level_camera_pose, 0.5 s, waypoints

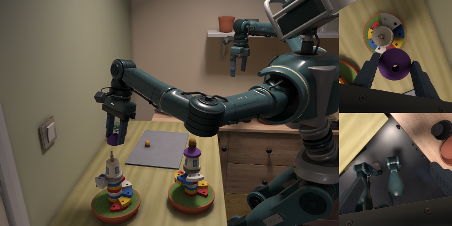R 328 351 1380, 0 100 0, 59 0 81, 110. L -172 411 812, -17 97 -16, -70 -1 72, 52. Base. Camera 649, 0 38 93, 100 1 0
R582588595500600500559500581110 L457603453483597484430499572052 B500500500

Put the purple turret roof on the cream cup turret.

L456601449483597483427500569042
